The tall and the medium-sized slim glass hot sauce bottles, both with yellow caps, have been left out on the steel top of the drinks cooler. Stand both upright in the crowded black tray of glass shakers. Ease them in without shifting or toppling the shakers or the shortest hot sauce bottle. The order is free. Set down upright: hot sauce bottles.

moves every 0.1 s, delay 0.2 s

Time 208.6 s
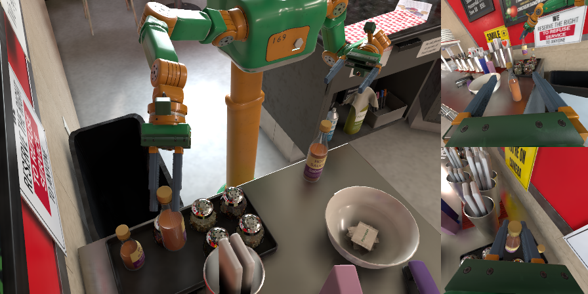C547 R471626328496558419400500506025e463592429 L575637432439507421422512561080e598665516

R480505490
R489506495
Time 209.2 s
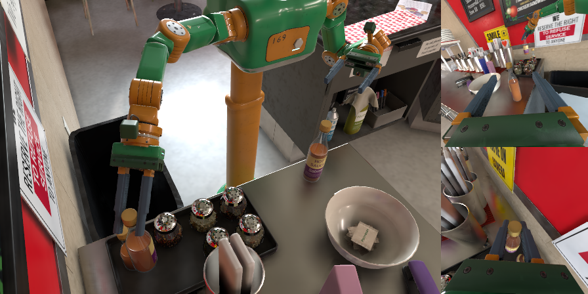C547 R459629321490558419401500512025e470598421 L575637431439507421422512561080e598665516

hold
hold
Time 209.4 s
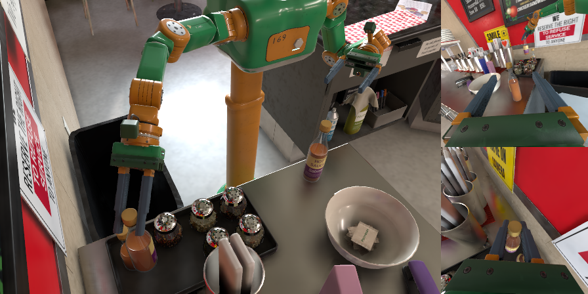C547 R459629321490558419401500512025e470598421 L575637432439507421422512561080e598665516

R501498503
R501498504
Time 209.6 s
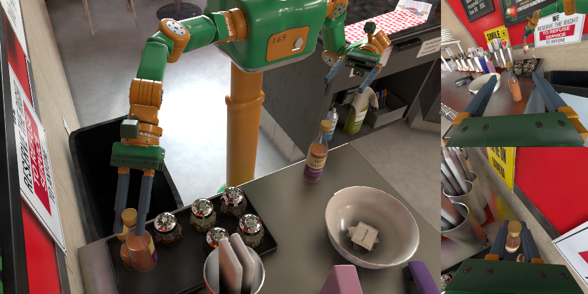C547 R459629321490558419401500512025e470598421 L575637432439507421422512561080e598665516

hold
hold
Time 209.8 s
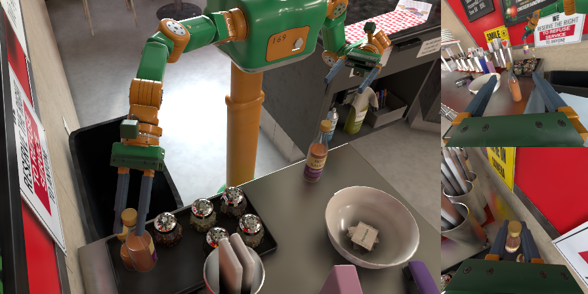C547 R459629321490558419401500512025e470598421 L575637431439507421422512562080e598665516

hold
R503505505
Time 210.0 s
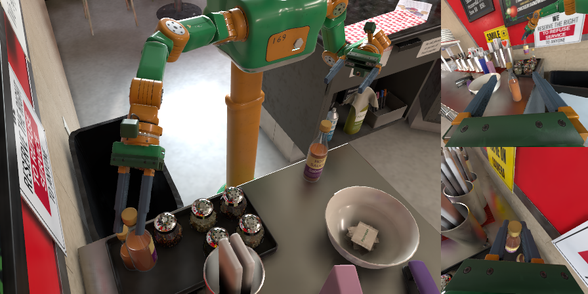C547 R459629321490558419401500512025e470597421 L575637432439507421422512562080e598665516

R505512506
R506521507500500499500
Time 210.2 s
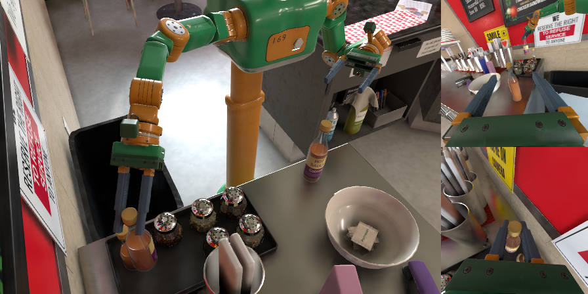C547 R459629321490558419401500513025e470597421 L575637432439507421422512562080e598665516

R506528507
R505531506
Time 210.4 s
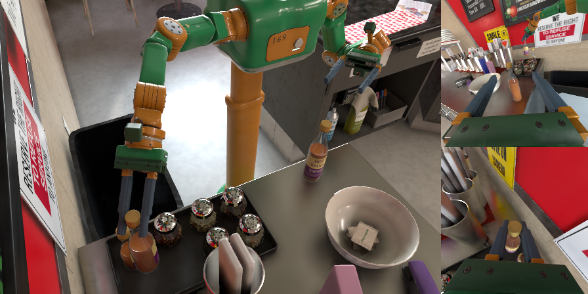C547 R460632322489557419401500513025e469597422 L575637432439507421422512562080e598665516

R502530505
R501526505e498512496
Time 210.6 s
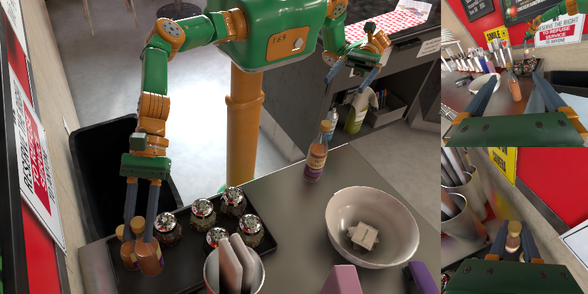C547 R461639322490557418401500513025e467598422 L575637432439507421422512561080e598665516

R501522505501500499500e499511497
R501517504
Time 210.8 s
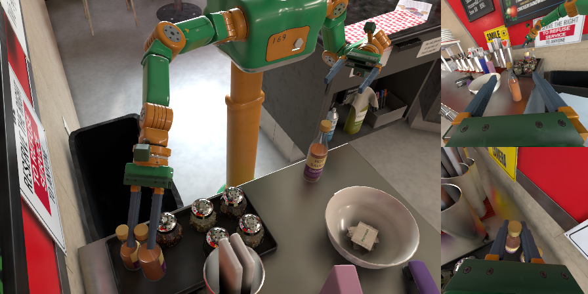C547 R461645322490557419401500513025e467600422 L575637431439507421422512561080e598665516

R501513504
R501510504
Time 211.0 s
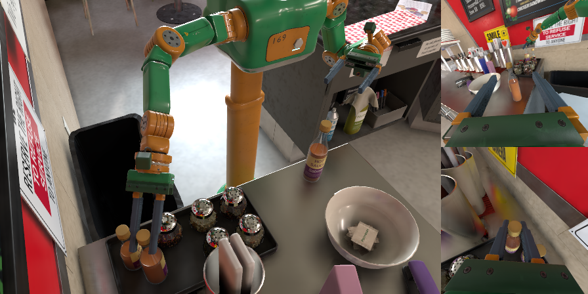C547 R461650322490558419401501513025e467602422 L575637431439507421422511561080e598665516

R502506503
R501505503
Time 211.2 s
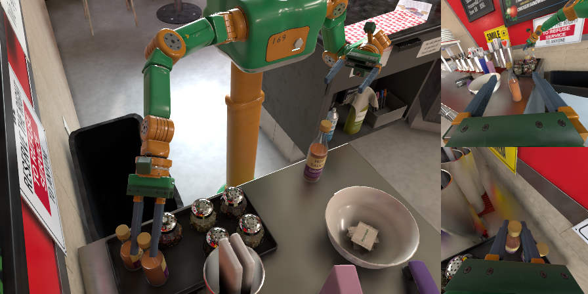C547 R461653322491557419401501512025e467603421 L575637432439507421422512561080e598665516

hold
hold
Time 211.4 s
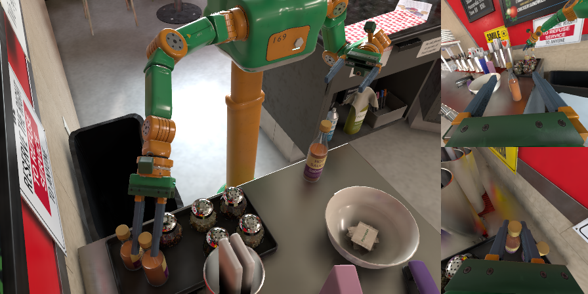C547 R462653323490557418401501512025e468604421 L576637432439507421422512561080e598665516

hold
R499505501501500499531
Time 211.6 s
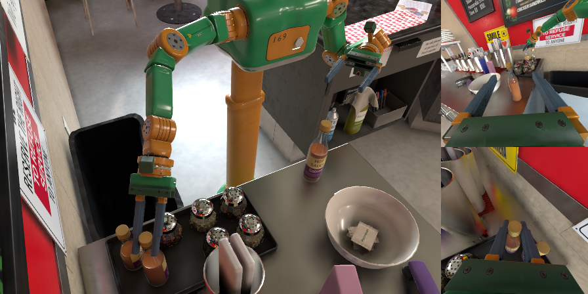C547 R462653323490557418401500512025e468604420 L576637432439507421422512562080e598665515

R499503501
R500499500500500500500
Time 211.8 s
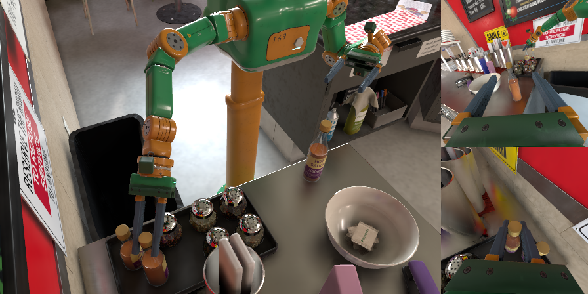C547 R462653323490557418401500512025e468604420 L576637432439507421422512562080e598665515

hold
R501496504
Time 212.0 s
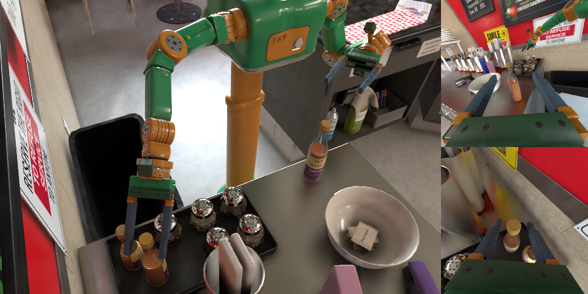C547 R461654322490558419401501512056e468604420 L575637431439507421422511562080e598665515

R502496506
R502495509
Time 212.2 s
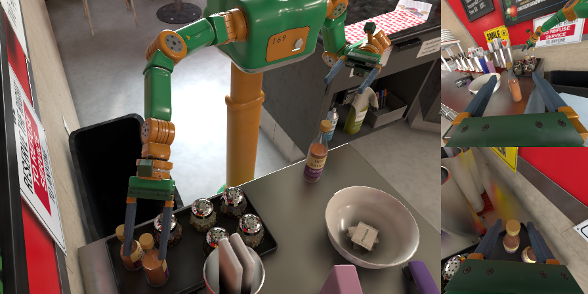C547 R461654322490558419401500512056e468604421 L575637431439507421422512561080e598665515

R502492513
R503485523
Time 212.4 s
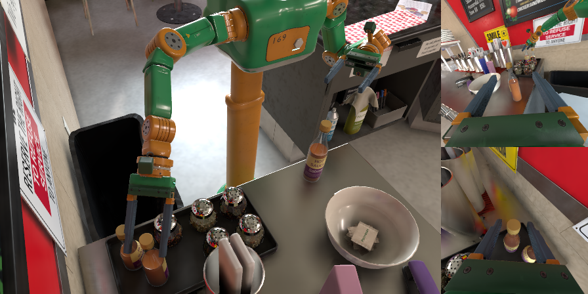C547 R461653323490557419401501512056e467603421 L575637432439507421422512561080e598665516

R505480531e473492528
R509481530500498500500e472505527
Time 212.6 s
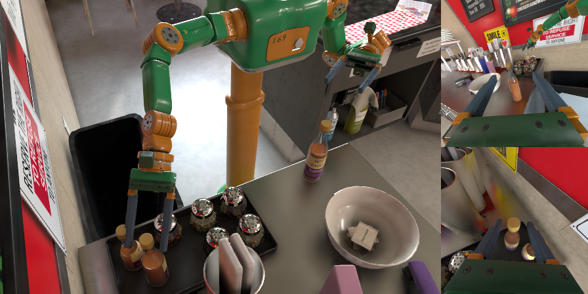C547 R462651326490557419401500512056e466601423 L575637431439507421422512562080e598665515

R511485525501496500500e478515520
R511489521501495500500e482523516
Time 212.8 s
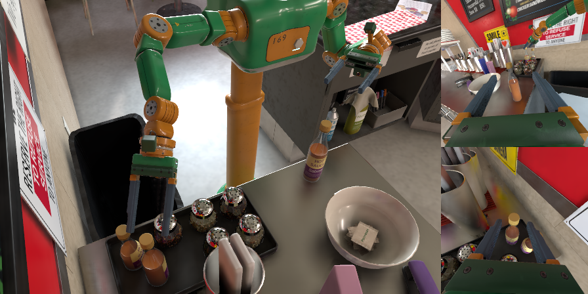C547 R462646332490557418401501512056e460599429 L575637432439507421422512562080e598665515

R511490519500495501500e484545512
R518489521500492501500e493564507
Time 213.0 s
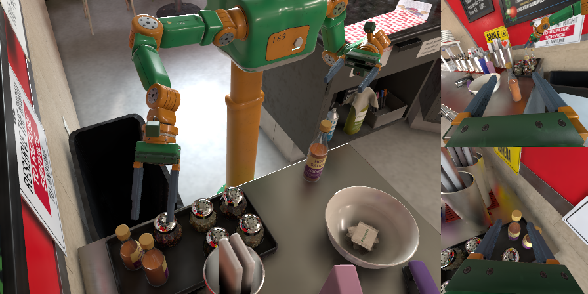C547 R464644337493558419400501510056e455602433 L575637432439507421422512562080e598665516

R527488527501487501500e501559505
R534489533501483501500e503539506
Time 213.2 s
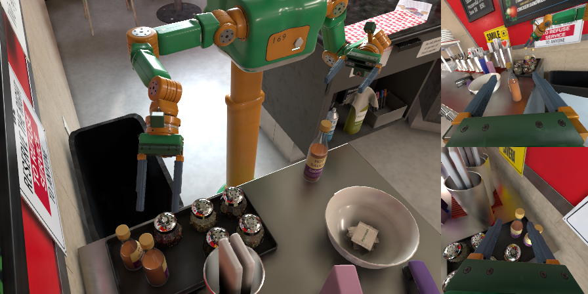C547 R467642341495558418400500506056e451610436 L575637432439507421422511562080e598665515

R537492535501481501500
R539494533502481501500
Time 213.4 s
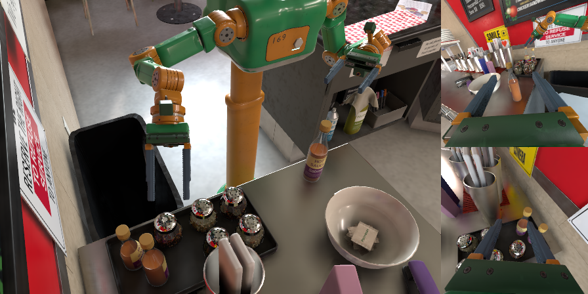C547 R473639346504558419400500495056e451623437 L575637431439507421422512562080e598665515

R541496532502480501500
R542497532502480501500
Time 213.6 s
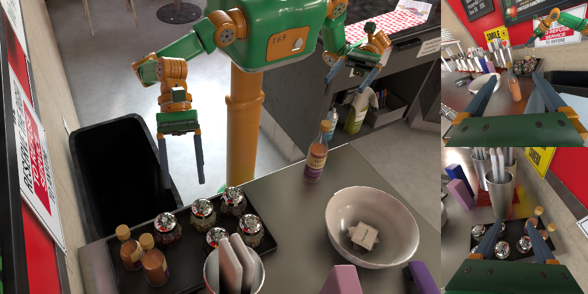C547 R481638353514559420402499482056e452629439 L575637432439507421422512562080e598665515

R541497532502480501500
R542496532502480501500
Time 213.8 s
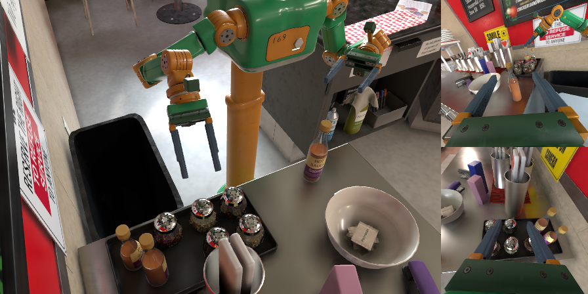C547 R490637360524560423405499469056e452631440 L575637432439507421422512562080e598665515

R542496533502479501500
R542496534503479501500
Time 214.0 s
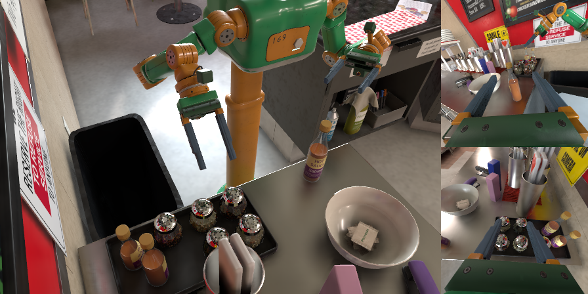C547 R498636366534561428410498457056e452631440 L575637432439507421422512562080e598665515

R541496534503479501500
R541497534502479501500
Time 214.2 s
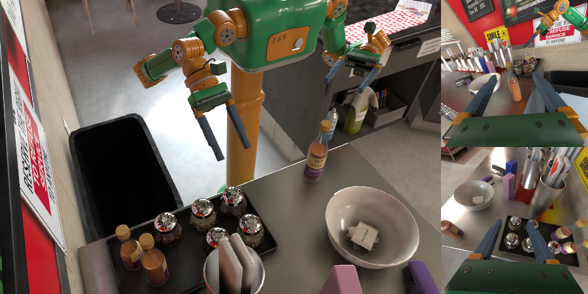C547 R507635372543562434417498444056e452630439 L575637432439507421422512561080e598665515

R541497534502479500500
R541496534502479500500
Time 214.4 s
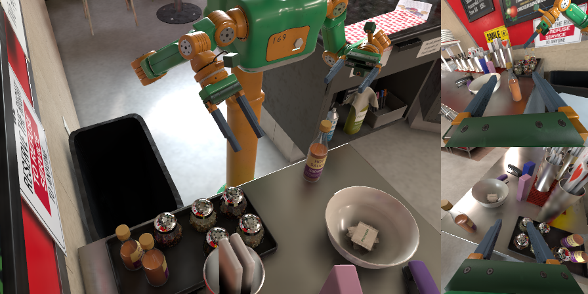C547 R515634378550563441425498433056e452627438 L575637432439507421422512561080e598665515

R541496534503479500500
R541498533503480500500e500443503
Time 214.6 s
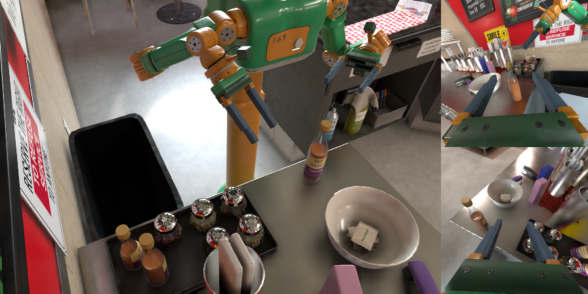C547 R523634385558564449435498424056e451623437 L575637432439507421422512561080e598665515

R542500532502482500500e512441499
R543502528502485500500
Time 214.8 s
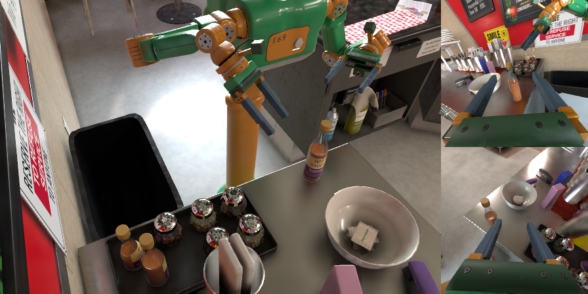C547 R532633391563565459447499415056e451614437 L575637432439507421422512561080e598665515

R541506521501490499500
R534509513501494498500
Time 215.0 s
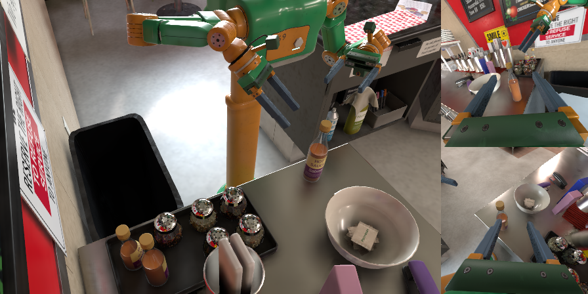C547 R540633397567567467457499410056e452600437 L575637432439507421422512561080e598665515

R524510507
R514508503
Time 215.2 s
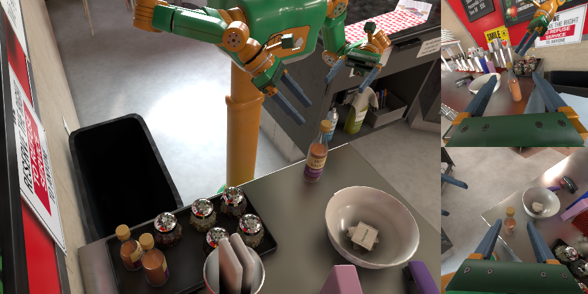C547 R549635401569567471462499408056e458590436 L576637432439507421422512561080e598665515

R506504502
hold
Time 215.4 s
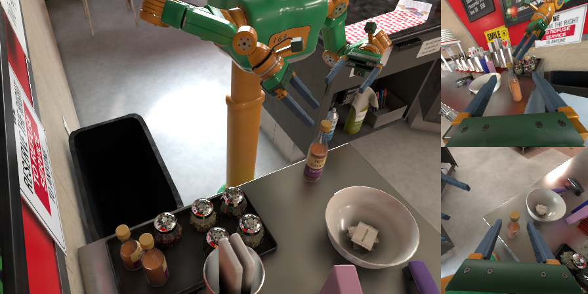C547 R553637401569566472463500407056e463586434 L576637432439507421422511561080e598665515

hold
R500500501500499500500
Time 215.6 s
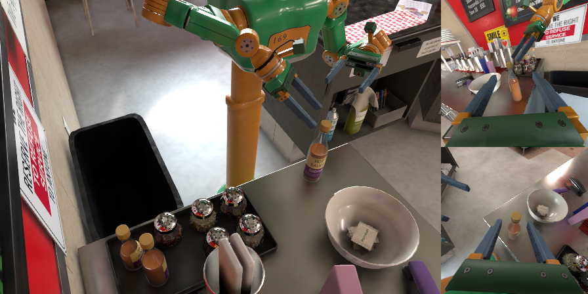C547 R554638401570566473463500407056e465584433 L576637432439507421422512561080e598665516

hold
hold
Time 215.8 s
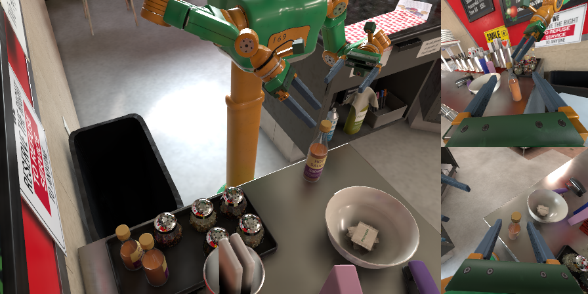C547 R554637402570566473464500407056e465585433 L576637432439507421422512561080e598665516

hold
hold
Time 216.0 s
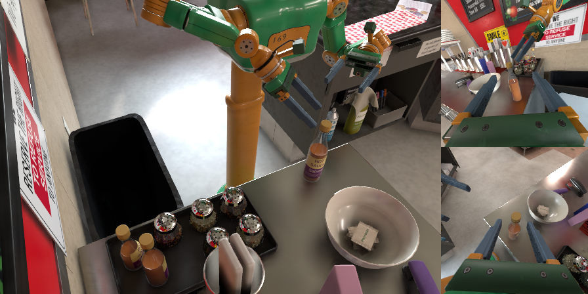C547 R554637401570566473464500407056e465585432 L576637432439507421422512561080e598665515

hold
R499500501
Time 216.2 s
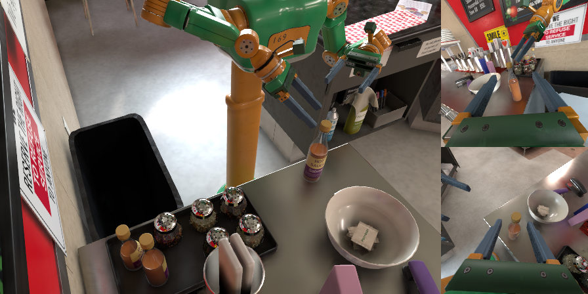C547 R554638401570566473464500407056e465585432 L576637432439507421422512562080e598665515

R499500500
R499500500
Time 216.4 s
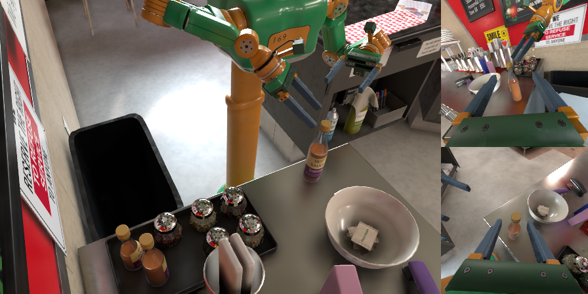C547 R554637401570566473464500407056e465585432 L576637432439507421422512561080e598665516

hold
hold
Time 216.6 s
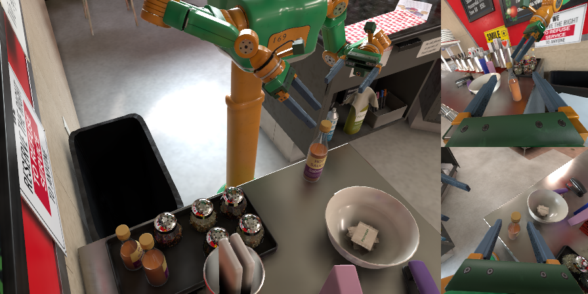C547 R554638401570566473464500407056e465585432 L576637432439507421422512561080e598665516

R503503499
R508507497
